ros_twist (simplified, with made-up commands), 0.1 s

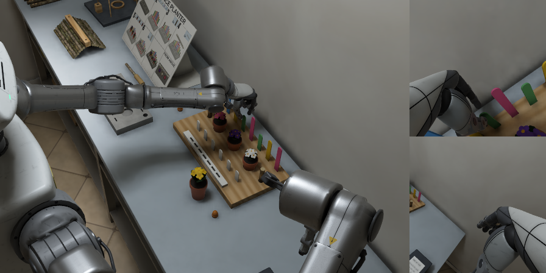R 496 -460 514, 0 0 -100, 100 0 0, 104, tips 9 -10 133, 25 112 135, 7 113 135, -11 113 131. L 876 163 110, 10 -1 -100, -98 14 -10, 9, tips 16 -33 134, 17 -68 135, 7 -47 81, -11 -43 72. Base. Camera -15 -723 1327, 43 53 -73, 79 -61 2

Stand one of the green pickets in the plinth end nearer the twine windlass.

right_twist: {linear: {x: 0.000, y: 0.000, z: 0.000}, angular: {x: 0.00, y: 0.00, z: 0.00}}
right_gripper: {position: 0.104}
right_thumb: {thumb_x: 0.000, thumb_y: 0.000, thumb_z: 0.000}
right_index: {index_x: 0.000, index_y: 0.000, index_z: 0.000}
right_middle: {middle_x: 0.000, middle_y: 0.000, middle_z: 0.000}
right_ring: {ring_x: 0.000, ring_y: 0.000, ring_z: 0.000}
left_twist: {linear: {x: 0.001, y: 0.002, z: -0.044}, angular: {x: 0.00, y: 0.00, z: 0.00}}
left_gripper: {position: 0.008}
left_thumb: {thumb_x: 0.000, thumb_y: 0.000, thumb_z: 0.000}
left_index: {index_x: 0.000, index_y: 0.000, index_z: 0.000}
left_middle: {middle_x: 0.000, middle_y: 0.000, middle_z: 0.000}
left_ring: {ring_x: 0.000, ring_y: 0.000, ring_z: 0.000}
cmd_vel: {linear: {x: 0.000, y: 0.000}, angular: {z: 0.00}}
